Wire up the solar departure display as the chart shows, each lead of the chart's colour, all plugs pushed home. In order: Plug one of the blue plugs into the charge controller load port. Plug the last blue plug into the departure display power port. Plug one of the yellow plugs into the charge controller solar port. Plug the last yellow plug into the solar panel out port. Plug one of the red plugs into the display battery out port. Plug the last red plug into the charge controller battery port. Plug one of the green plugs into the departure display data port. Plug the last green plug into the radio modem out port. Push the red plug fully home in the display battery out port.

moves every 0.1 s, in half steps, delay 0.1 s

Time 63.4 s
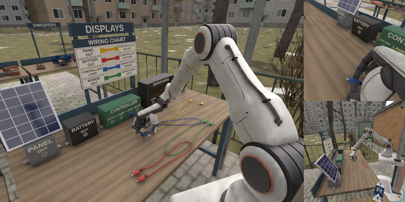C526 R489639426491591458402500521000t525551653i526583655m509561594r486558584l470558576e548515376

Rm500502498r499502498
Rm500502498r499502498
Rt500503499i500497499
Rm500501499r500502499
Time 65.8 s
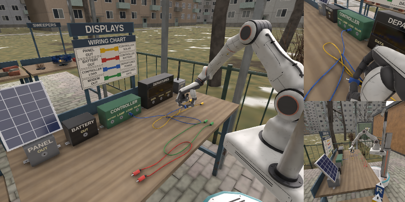C526 R560636498491590458402500521000t525552654i526582656m509564589r486561580l469559573e619513448

B519465500
B516471500
B511478500
B507485500
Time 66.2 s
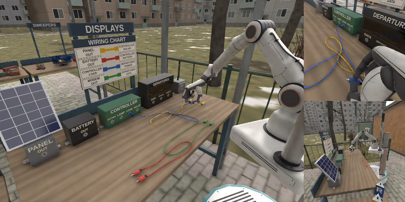C526 R573636511491590458402500521000t525552654i526582656m509564589r486561580l469559573e632513460

B503493500
hold
hold
hold
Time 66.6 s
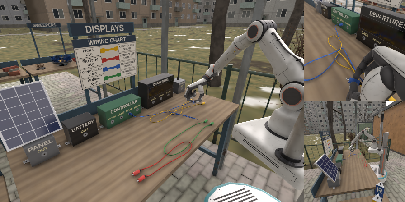C526 R576636514491590458402500521000t525552654i526582656m509564589r486561580l469559573e635513464

hold
R500492502500508496500
R496484504498518492500
R490470508498530484500t501504498i501496499
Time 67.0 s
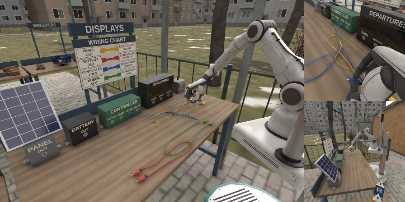C526 R576636514492590458403501523000t525552654i526582656m509564589r486561580l469559573e635512463

R488462514496540478500t501505498i501495499
R484454516496546476500t501506497i501494498
R484454516498550474500t502507497i501494497
R484454516497550472500t502508496i501493496
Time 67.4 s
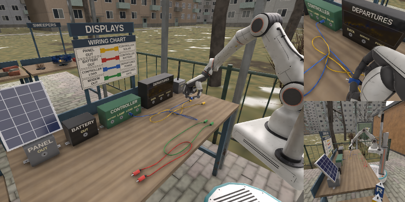C526 R574630517492590457411514544000t525552654i526582656m509564589r486561580l469559573e634505455

R486456516498548474500t501509496i501492496
R486464516498548478500
R486472516498550482500t501509496l500500499
R486478516500550484500
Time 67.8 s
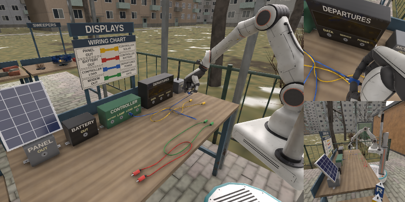C526 R570620521492590457442531575000t525552654i526581656m509564589r486561580l469559573e632498446

R488486514502550486500
R490494512502552488500
R490502512504552492500
R490506512506550496500
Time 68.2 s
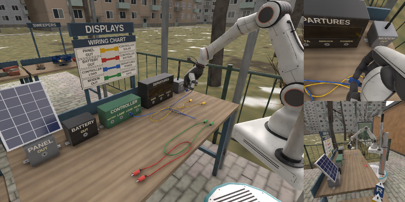C526 R567617524485590460474535590000t525553654i526581656m509564589r486561580l469559572e629495442

R492512510508548498500
R492518506508546500500
R492524506510544502500
R494528506510542502500
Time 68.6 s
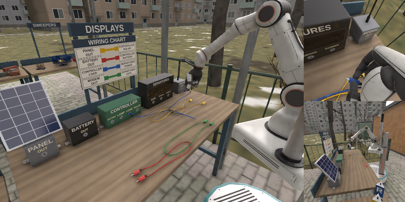C526 R564618528473592471509532594000t525553654i526581656m509564589r486561580l469559572e627495439

R494528504510542504500
R494528504512542504500
R494528504512542504500
R492530506512542504500
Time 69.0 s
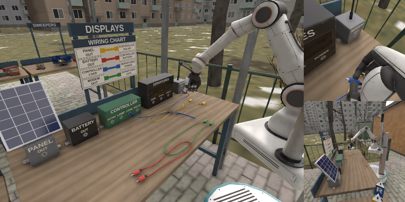C526 R561625531462592490541526587000t525553654i526581656m509564589r486561580l469559572e623496439

R490536508512544506500
R484540512512546506500
R470544527510536504500
R457544541506522502500
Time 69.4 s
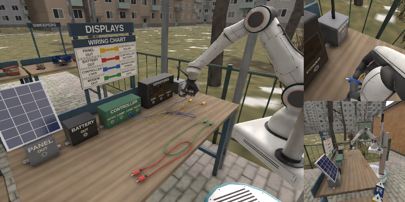C526 R558632534458590511566522572000t525553654i526581656m509564589r486561580l469559572e615501441

R459530541
R467512535
R482498520
hold
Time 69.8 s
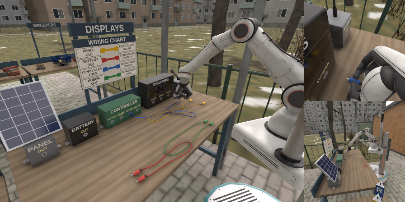C526 R549639542459590517572521566000t525553654i526581656m509564589r486561580l469559572e607511447

Ri501493497r500500499
Rt501505498i501495498
Rt501504499i501497499
hold
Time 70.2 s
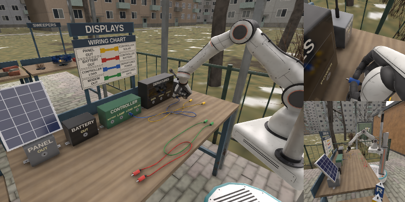C526 R548639544459590517572521566000t525553654i526581656m509564589r486561579l469559572e606512448

Rt501504498
R504498500i500496498
hold
hold
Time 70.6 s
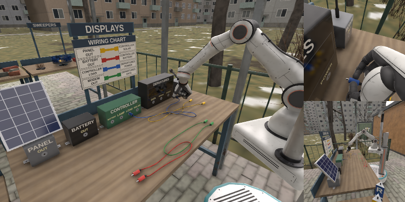C526 R548639544459590517572521566000t526552654i526582656m509564589r486561579l469559572e606512448

hold
R490498506498498498500
R476498514496496496500
R466498523496496496500
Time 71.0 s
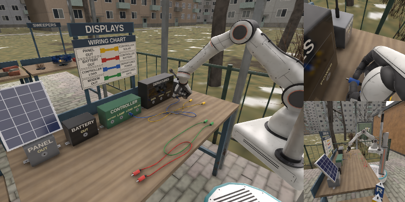C526 R548639544459590517572521566000t526552654i526582656m509564589r486561579l469559572e606513448

R464498525496496496500t501505498i501495498l501500501
R470496521496496498500t500506497i501494497
R480496516t500507497
R488496512t501508496i502493496
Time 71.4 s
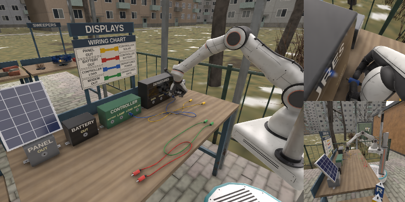C526 R540639549462592512571521568000t526552654i526582656m509564589r486561579l469559572e602520451

R492498508t501507497i501494497
Rt501504499i501496499
hold
R502496500i500496498
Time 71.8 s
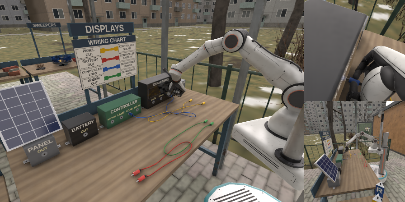C526 R538639551462592511571521568000t526552654i526582656m509564589r486561579l469559572e601522452

hold
Rt501505497i501495497m500500501r499500501
R500496502t501509496i501492496l501500501
R498496502t501511495i502489495
